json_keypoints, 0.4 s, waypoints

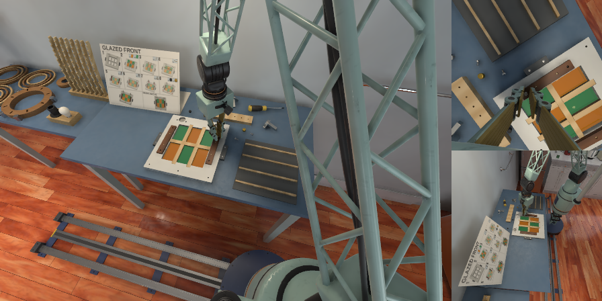R 577 397 911, 1 0 -100, -75 66 -1, 16. Base. Camera 50 227 1582, 55 14 -82, 24 -97 0
{"arm": {"points": [575.8, 396.8, 1031.4, 590.0, 385.1, 911.5, 563.3, 408.5, 911.3]}, "base": [0.0, 0.0, 0.000]}

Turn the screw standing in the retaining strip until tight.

{"arm": {"points": [592.2, 402.9, 1030.5, 606.0, 391.6, 910.6, 579.4, 414.9, 910.5]}, "base": [0.0, -0.5, 0.001]}
